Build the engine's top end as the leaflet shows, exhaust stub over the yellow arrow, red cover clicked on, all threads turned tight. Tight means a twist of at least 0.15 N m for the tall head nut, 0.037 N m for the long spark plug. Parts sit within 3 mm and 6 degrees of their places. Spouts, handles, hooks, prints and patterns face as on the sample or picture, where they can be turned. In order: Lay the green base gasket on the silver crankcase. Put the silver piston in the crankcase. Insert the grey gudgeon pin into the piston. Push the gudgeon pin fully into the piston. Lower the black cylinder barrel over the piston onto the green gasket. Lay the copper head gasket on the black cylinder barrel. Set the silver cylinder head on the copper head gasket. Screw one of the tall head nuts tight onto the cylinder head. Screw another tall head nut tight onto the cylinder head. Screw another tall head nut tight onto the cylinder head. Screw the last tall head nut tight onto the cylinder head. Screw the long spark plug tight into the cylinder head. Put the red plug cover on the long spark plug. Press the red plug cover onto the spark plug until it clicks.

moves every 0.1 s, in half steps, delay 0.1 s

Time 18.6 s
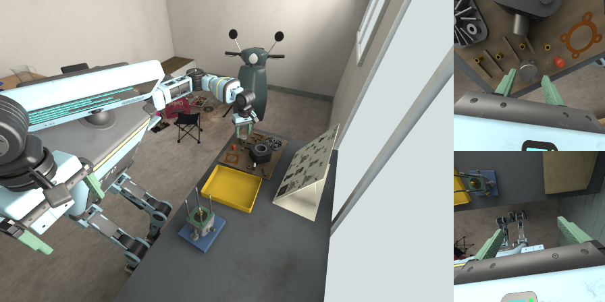C542 R429590300501600500469500405110e363552265 L521669468501600500407501464053e458611512

hold
hold
L500500500
L500500500500498500481
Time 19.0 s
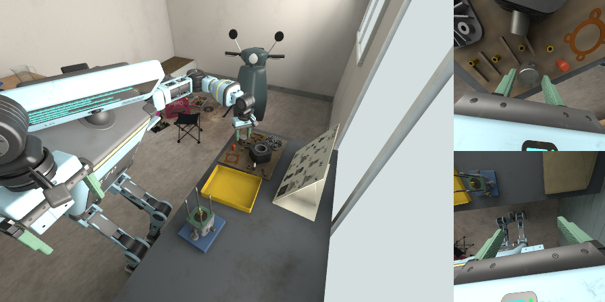C542 R429590300501600500469500405110e363552265 L521672468501600500407501465053e458611512

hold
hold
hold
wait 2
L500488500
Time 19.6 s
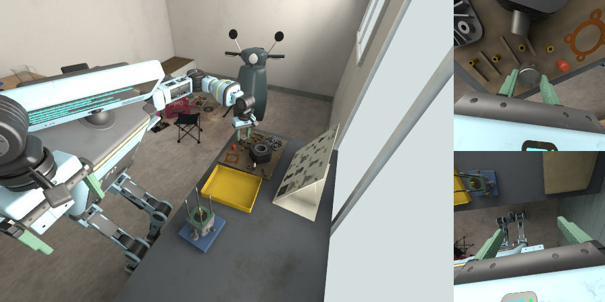C542 R429590300501600500469500405110e363552265 L521672468501600500407501464044e458611512

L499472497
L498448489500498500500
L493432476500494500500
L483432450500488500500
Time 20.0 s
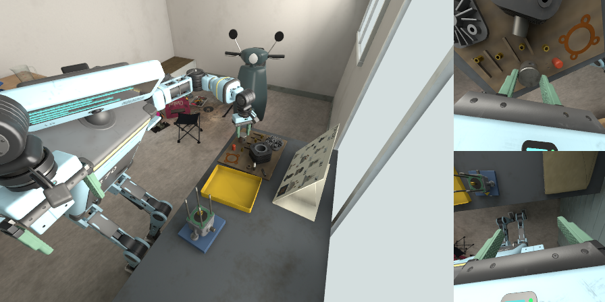C542 R429590300501600500469500405110e363552265 L521662465501600500408501462045e458609512

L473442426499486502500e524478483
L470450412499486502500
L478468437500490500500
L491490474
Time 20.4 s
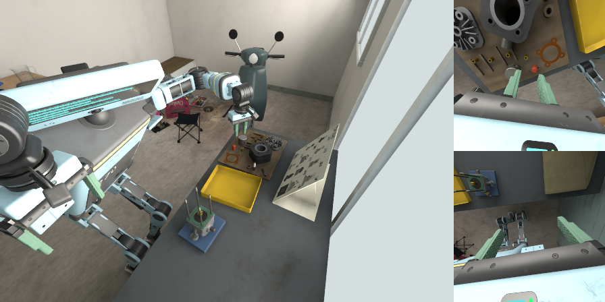C542 R429590300501600500469500405110e363552265 L515651450501600500412501453034e464606508

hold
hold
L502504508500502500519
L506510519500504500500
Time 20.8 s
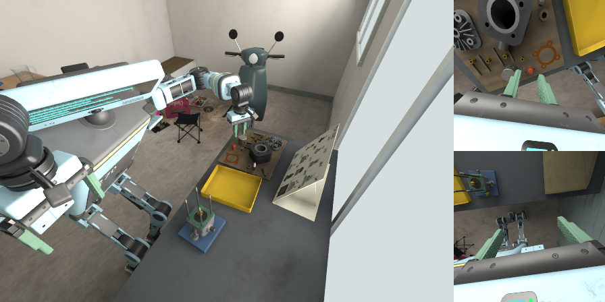C542 R429590300501600500469500405110e363552265 L515651449501600500412501453034e464606508

L513520538500510500500
L517528553500514500500
L519532561500516500500
L520530560500516500500
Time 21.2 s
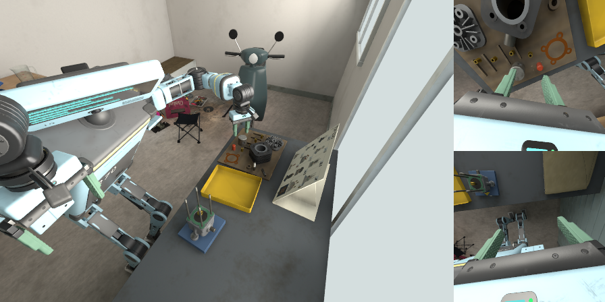C542 R429590300501600500469500405110e363552265 L518656458501600500408501460053e461607510

L516524545500512500500
L509514526500506500500
L504506512
hold
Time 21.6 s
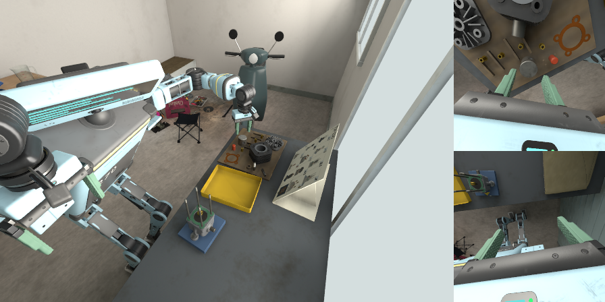C542 R429590300501600500469500405110e363552265 L521660466500600499406500467053e458609512

hold
hold
L500514500
L500528500
L500542500
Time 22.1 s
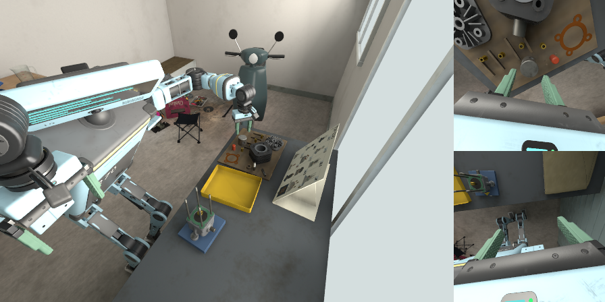C542 R429590300501600500469500405110e363552265 L521662467501600499406500467053e458609513

L500548500500498500500
L500542500
L500528500
L501514498
